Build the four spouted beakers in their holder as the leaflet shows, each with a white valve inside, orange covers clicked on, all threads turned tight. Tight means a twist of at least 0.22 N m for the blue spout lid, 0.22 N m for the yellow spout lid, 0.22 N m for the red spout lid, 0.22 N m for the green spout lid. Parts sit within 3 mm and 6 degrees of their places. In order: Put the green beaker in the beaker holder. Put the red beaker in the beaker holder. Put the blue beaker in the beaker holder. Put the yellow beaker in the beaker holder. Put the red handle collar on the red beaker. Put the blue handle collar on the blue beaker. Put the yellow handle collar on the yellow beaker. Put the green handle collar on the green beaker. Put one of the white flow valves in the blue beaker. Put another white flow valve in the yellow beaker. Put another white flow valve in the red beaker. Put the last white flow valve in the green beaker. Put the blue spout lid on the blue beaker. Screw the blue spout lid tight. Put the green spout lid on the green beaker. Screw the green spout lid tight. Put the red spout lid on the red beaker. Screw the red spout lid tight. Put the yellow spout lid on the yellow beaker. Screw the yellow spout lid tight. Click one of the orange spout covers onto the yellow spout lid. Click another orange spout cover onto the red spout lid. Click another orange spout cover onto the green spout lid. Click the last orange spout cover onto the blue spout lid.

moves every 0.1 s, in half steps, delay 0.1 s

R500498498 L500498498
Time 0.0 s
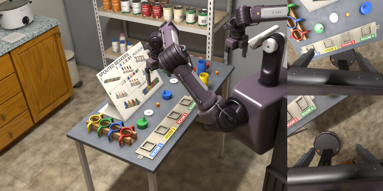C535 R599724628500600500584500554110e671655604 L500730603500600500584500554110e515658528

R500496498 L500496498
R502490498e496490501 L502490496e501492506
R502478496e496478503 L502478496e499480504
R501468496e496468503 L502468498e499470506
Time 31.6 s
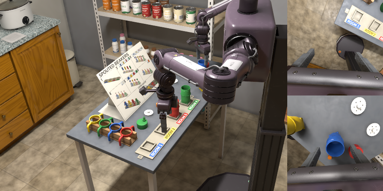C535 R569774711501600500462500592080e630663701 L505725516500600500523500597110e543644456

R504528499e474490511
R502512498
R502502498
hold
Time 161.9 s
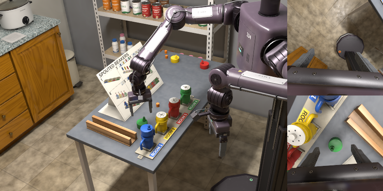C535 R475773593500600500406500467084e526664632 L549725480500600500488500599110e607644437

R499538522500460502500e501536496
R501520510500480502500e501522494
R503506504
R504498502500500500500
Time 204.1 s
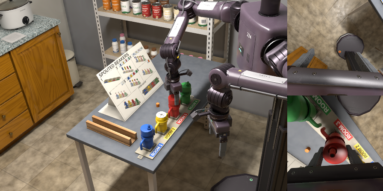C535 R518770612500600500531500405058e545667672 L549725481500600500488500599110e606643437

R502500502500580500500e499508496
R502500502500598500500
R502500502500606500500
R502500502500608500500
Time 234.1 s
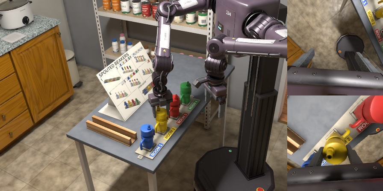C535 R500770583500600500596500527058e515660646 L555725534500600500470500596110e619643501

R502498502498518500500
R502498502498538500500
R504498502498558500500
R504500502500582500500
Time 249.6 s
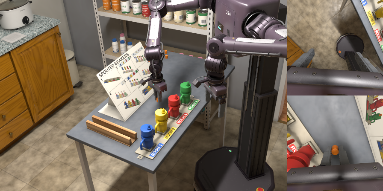C535 R498778627500600500442500581018e506669689 L555725534500600500470500596110e620643501

R514434401500490500500
R514434401500490500500
R514434401500490500500e513472409
R514436403500492500500e520460404
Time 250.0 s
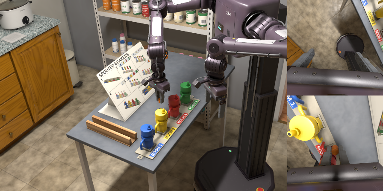C535 R501762601501600500435500576018e507662666 L555725534500600500470500595110e620643501

R514442407500494500500e528458405
R511464427500494502500e528472423
R508484453
R503496480498498500500
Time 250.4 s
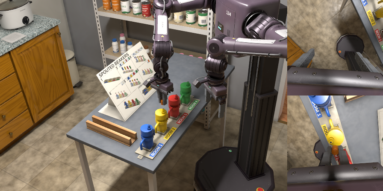C535 R503752584500600501432500573018e511656652 L556725533500600500470500596110e620643501

R500498498
hold
hold
R501512504
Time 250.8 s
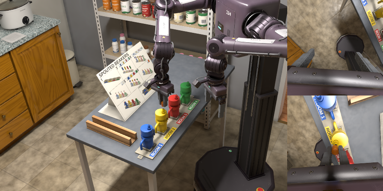C535 R503751581500600500431500572018e513656650 L555725534500600500470500596110e619642501

R501524504
R499526506
R499522506
R501520504
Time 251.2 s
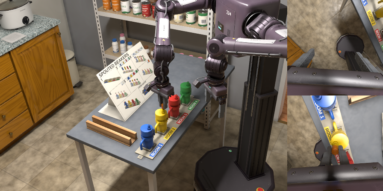C535 R503756581500600500431500572018e513658650 L556725533500600500470500596110e620643501

R501516504
hold
R504502502
hold
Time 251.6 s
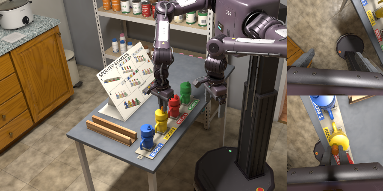C535 R503759581500600500431500572018e513661649 L555725534500600500470500596110e619643501

hold
R499504504
R501512504
R502516502
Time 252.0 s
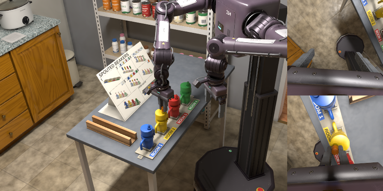C535 R503760581500600500431500572018e513662649 L555725534500600500470500596110e619643501

R502516502
R501522504
R501528504
R501530504
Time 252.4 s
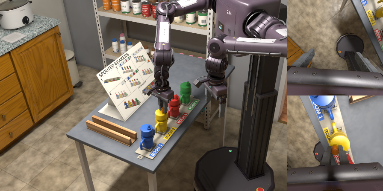C535 R503761581500600500431500573018e513662648 L556725534500600500470500596110e619642501

R501524504
R501512504
R503502504
R503492504
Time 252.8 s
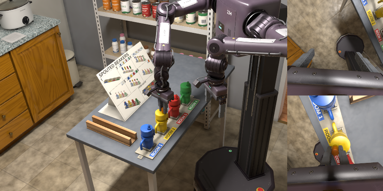C535 R503762581500600500431500572018e513663648 L556725534500600500470500596110e619642501

R503484504
R503484504
hold
hold
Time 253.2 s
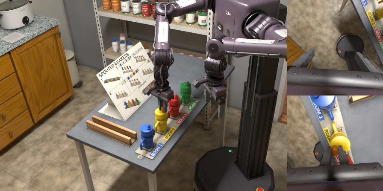C535 R503760581500600500431500572018e513661649 L555725534500600500470500596110e620643501

hold
hold
hold
R501498504
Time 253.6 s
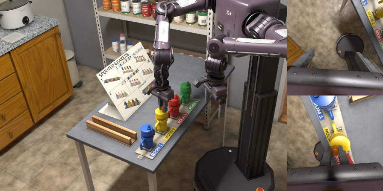C535 R503760581500600500431500572018e513661649 L555725534500600500470500596110e619643501

hold
hold
R501506504
R501514504500500500514
hold
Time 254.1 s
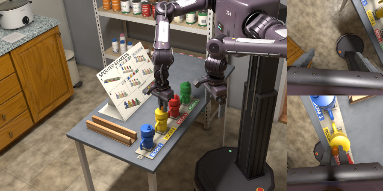C535 R503761581500600500431500572018e513662649 L556725534500600500470500596110e619643501

R503502504
hold
hold
hold
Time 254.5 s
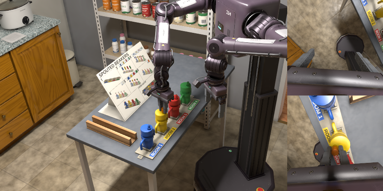C535 R503762582500600500431500572031e513663649 L555725534500600500470500596110e619643501

hold
R502498502
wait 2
R502476502e501480494
R501452506500500500510e498470504
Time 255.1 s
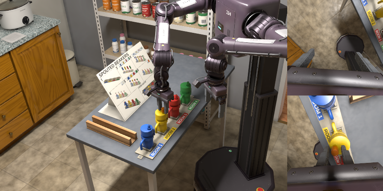C535 R503762582501600500431500572032e513661649 L555725534500600500470500596110e619643501

R503432525e489462527
R506428549e482446550
R506454583e479446572
R508492614e476472598
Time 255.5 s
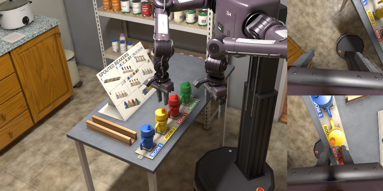C535 R503748588500600500431500572038e509650661 L556725533500600500470500596110e620643501

R510514626e478498608
R510520626500498500500e489500605
R511522622e497504602
R511522620e504514609
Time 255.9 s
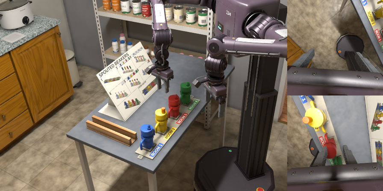C535 R505750612500600499431500572042e506649680 L555725534500600500470500596110e620643501

R511522622502498498500
R513524625
R511522622500498500500
R511522622
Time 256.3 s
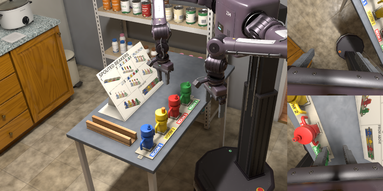C535 R507756642501600500429500571042e511652711 L555725534500600500470500596110e620644501

R511522622500498500500
R511522622e568524603
R509522622e582530603
R511522622500498500500
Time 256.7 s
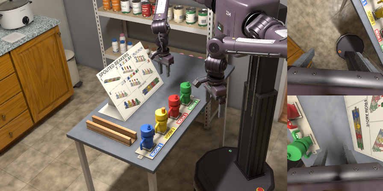C535 R509761668501600500429501570042e527657735 L555725534500600500470500596110e620643501

R511522622
R509522622502498500500
R509522622502498500500
R511522622
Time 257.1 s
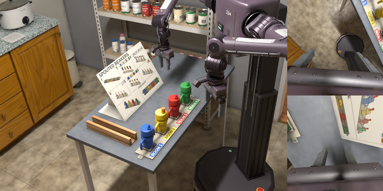C535 R511766695501600500428501569042e550661751 L555725534500600500470500596110e620643501

R511522622500498500500
R509522620
R511522618502498500500
R511520620
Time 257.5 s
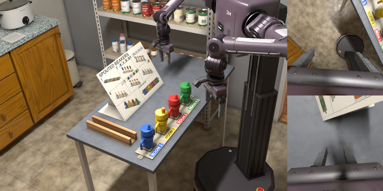C535 R513770719501600499427501568042e564662755 L555725534500600500470500596110e619643501

R509520620500498500500
R509522618e522498503
R511522618502498502500e512500502
R511522620
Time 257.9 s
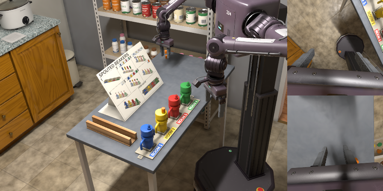C535 R515776749501600499426501567042e573661757 L555725534500600500470500596110e619643501

R510522616
R509524608500498500500
R508524580e458494495
R506524549e459496493
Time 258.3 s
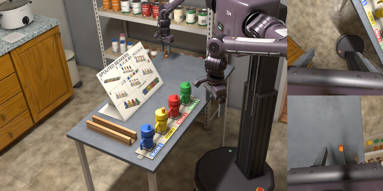C535 R517782774501600499425501566042e567661756 L555725534500600500470500596110e619643501

R503514521
hold
hold
hold
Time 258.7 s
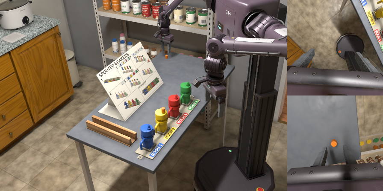C535 R517785778501600500425501566042e564661755 L555725534500600500470500596110e619643501

hold
R502500498
R502506496
R503518494
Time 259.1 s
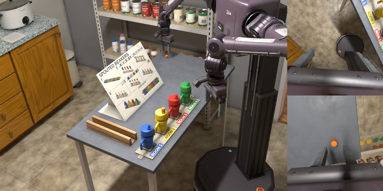C535 R517785778500600500425501566042e564661755 L555725534500600500470500596110e619643501

R501530494
R502540496
R502540496
R502530496
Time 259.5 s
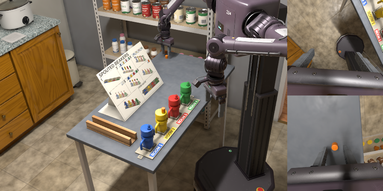C535 R517792777501600500425501566042e556663753 L555725534500600500470500596110e619643501

R502518498
hold
hold
hold
